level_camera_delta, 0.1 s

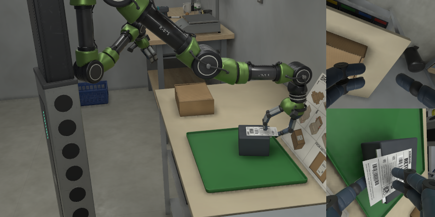R 371 683 1414, -61 79 9, -78 -61 12, 36, tips 0 -27 145, 12 26 147, -12 26 147. L -88 565 2039, 37 92 16, -39 0 92, 43, tips 0 30 129, 12 -30 130, -12 -30 130. Base. Camera 1589, -2 38 93, 100 5 0

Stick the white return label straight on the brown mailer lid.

R501497500501500500491t500505500i500495500m500495500 L500500500500500500501t500500500i500500500m500500500 B500500500
